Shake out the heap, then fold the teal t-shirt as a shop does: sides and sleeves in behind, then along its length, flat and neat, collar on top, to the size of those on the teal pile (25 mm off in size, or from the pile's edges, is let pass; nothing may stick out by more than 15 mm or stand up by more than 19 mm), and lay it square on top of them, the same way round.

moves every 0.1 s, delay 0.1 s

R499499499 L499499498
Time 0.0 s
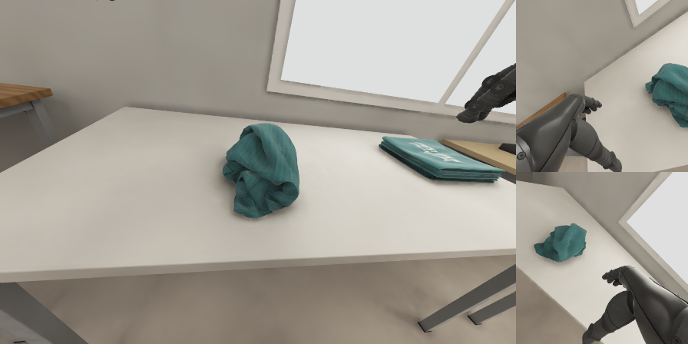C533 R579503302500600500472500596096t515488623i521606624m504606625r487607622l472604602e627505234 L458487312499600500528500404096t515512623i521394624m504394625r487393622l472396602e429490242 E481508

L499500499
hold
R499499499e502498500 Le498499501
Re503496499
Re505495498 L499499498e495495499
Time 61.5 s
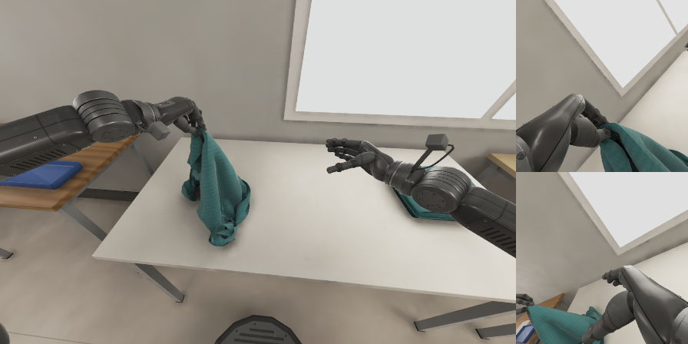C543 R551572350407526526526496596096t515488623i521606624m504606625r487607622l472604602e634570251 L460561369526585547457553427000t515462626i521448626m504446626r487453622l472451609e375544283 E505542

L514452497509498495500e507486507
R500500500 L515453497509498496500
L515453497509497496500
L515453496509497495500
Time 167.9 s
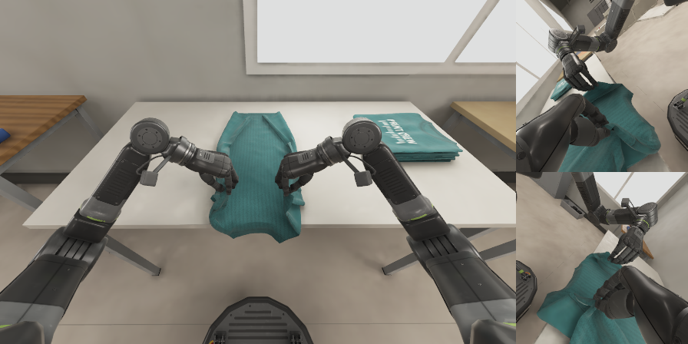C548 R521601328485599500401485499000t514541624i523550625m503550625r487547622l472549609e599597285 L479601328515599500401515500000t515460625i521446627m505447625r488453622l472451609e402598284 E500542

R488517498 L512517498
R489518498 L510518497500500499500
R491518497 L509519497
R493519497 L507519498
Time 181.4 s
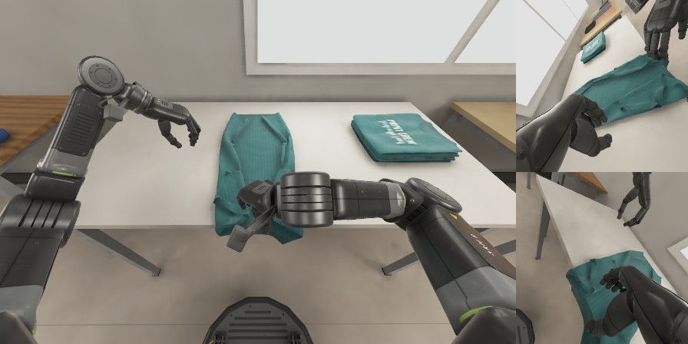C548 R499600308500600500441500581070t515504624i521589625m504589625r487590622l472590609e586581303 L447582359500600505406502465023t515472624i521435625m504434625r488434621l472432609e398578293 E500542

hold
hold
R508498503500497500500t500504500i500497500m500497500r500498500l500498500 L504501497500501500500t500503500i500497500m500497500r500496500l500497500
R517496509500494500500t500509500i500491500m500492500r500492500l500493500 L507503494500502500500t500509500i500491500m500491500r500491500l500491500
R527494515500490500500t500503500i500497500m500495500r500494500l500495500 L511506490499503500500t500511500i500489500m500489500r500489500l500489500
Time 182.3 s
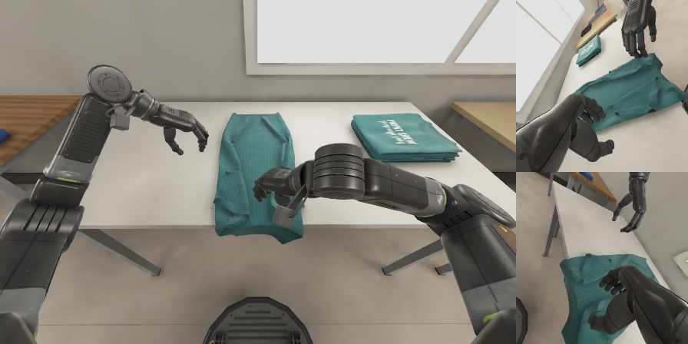C548 R511597315500600500427500568054t515514624i521582625m504583625r487582622l473583609e603577294 L452586354500600504405501469044t515483624i521424626m504423625r488423621l472421609e398581292 E500542

R526497523500484500500t500501500i500499500m500499500 L515510485499504500500
R523499523500484500500t500514498i500493499m500497499l500499500 L515510486499503500500
R522499523500484500500t500501500i500498500m500498500 L515510486498504500500
R520500523500484500500t500507500i500496500m500497500 L515509486498504500500
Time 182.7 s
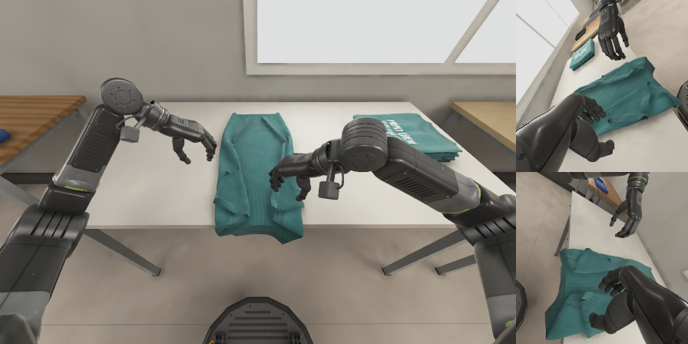C548 R522596325500600500414500551047t515517624i521578625m504579625r487578622l473579609e612575288 L458590349500600503403501474045t515483624i521423626m504423625r488423621l472421609e398584291 E500542

R519500523501485500500t500495501i500502501m500499501 L514509486499504500500
R516501523501485500500 L514510486499503500500
R514501522500484500500i500502500 L513509486499503500500
R510501518500487500500 L511507488499503500500
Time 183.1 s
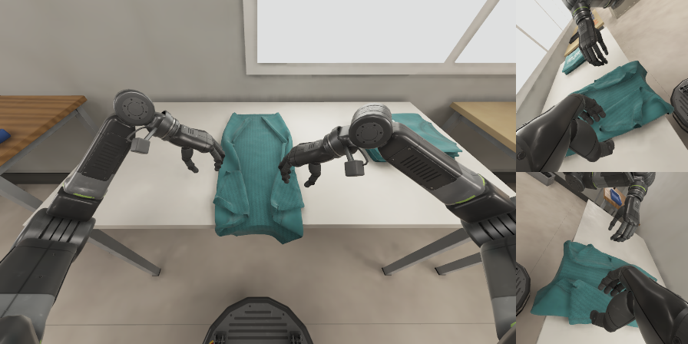C548 R530596334500600500405500531043t515519624i521576626m504577626r487578622l473579609e613574287 L464595343500600501402500479045t515483624i521423626m504423625r488423621l472421609e400588290 E500542

R506501513500490500500 L508505491
R502500506 L505502495500501500500
R501499502
hold
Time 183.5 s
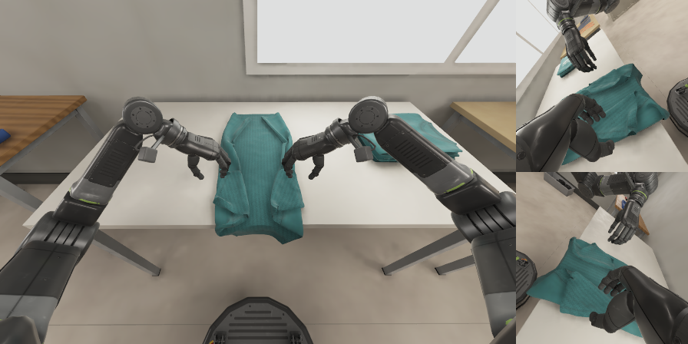C548 R532597340500600500401500517045t515517624i521577625m504577626r487578622l473579609e610574289 L467597340500600500402500482045t515483624i521423626m504423625r488423621l472421609e401590289 E500542

L500499499
hold
hold
hold
R499499499
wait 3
B503500500
B510500500
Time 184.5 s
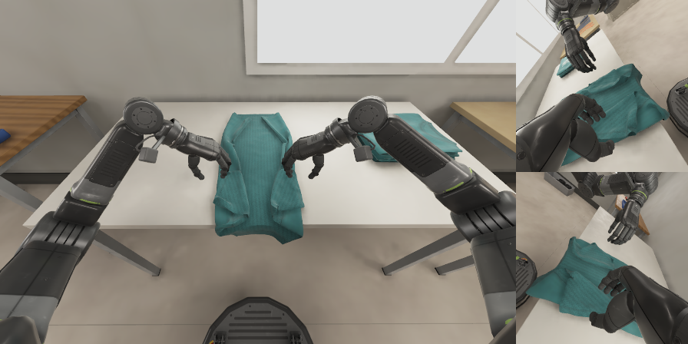C548 R532597340500600500401500517045t515517624i521577625m504577626r487578622l473579609e610574290 L467597340500600500402500482045t515483624i521423626m504423625r488423621l472421609e401590289 E500542

B521500500
B532500501
B542500501
B549500501
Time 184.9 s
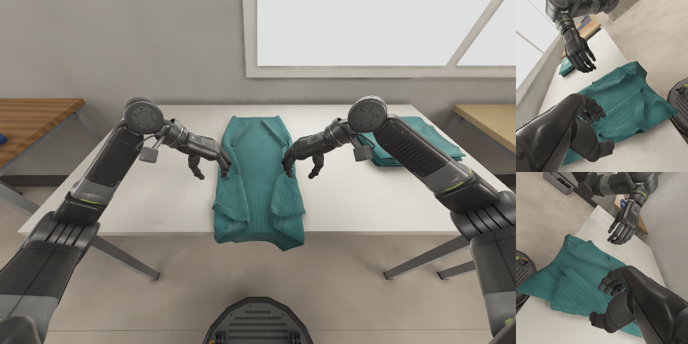C548 R532597341500600500401500517045t515517624i521577625m504577626r487578622l473579609e610574291 L467597341500600501402500482045t515483624i521423626m504423625r488423621l472421609e401590291 E500542

B555500501
B557500501
B557500501
B556500501
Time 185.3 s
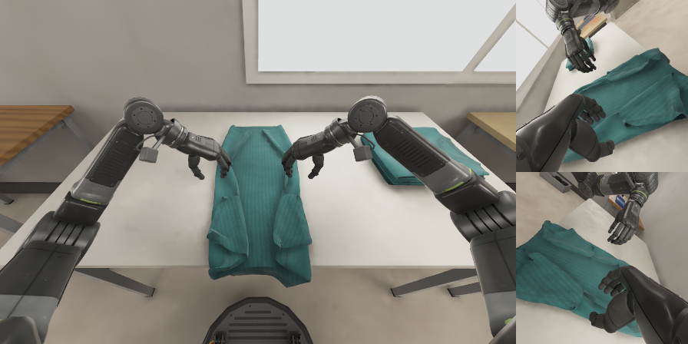C548 R532597341500600500401500517045t515517624i521577625m504577626r487578622l473579609e610574289 L467597340500600500402500482045t515483624i521423626m504423625r488423621l472421609e401590289 E500542

B552500501
B545500500
B537500500
B527500501
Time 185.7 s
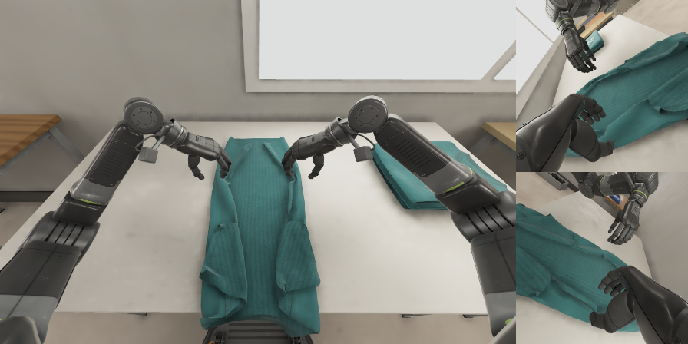C548 R532597340500600500401500517045t515517624i521577625m504577626r487578622l473579609e610574291 L467597340500600500402500482045t515483624i521423626m504423625r488423621l472421609e401590291 E500542

B517500501
hold
hold
R500499498
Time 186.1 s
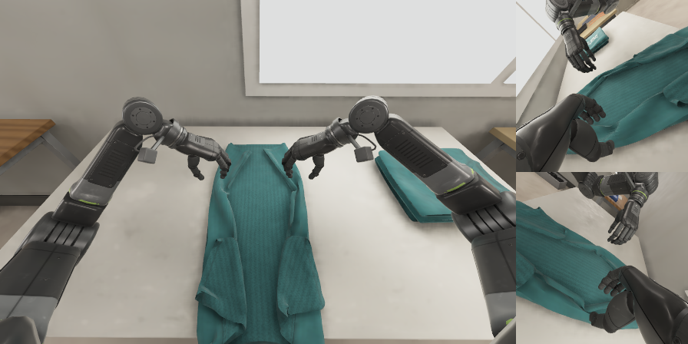C548 R532597339500600500401500517045t515517624i521577625m504577626r487578622l473579609e610574288 L467597339500600500402500482045t515483624i521423626m504423625r488423621l472421609e400589288 E500542

hold
hold
hold
hold
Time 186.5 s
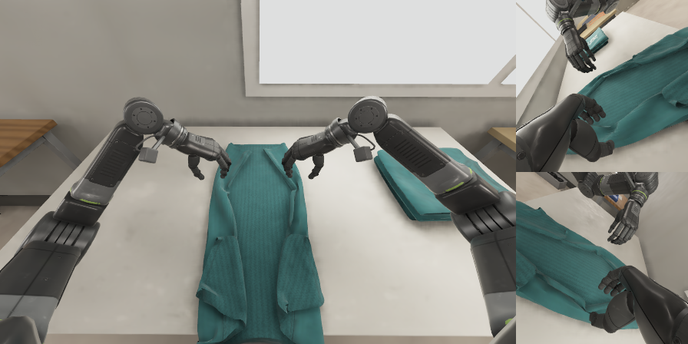C548 R532597341500600500401500517045t515517624i521577625m504577626r487578622l473579609e610574290 L467597340500600500402500482045t515483624i521423626m504423625r488423621l472421609e401590290 E500542

hold
hold
hold
hold
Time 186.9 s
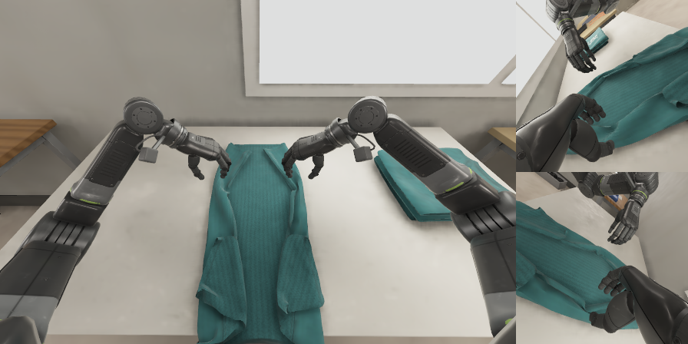C548 R532597340500600500401500517045t515517624i521577625m504577626r487578622l473579609e610574290 L467597340500600500402500482045t515483624i521423626m504423625r488423621l472421609e401590289 E500542

R498504498t500502500i500499500m500499500r500498500l500499500 L503504498t500498500i500501500r500501500l500501500
R496511496t500501500i500498500 L507509496t500493500i500503500m500501500
R495519495l500499500 L511517495t500499500i500501500m500502500
R495524495i500499500 L513523495
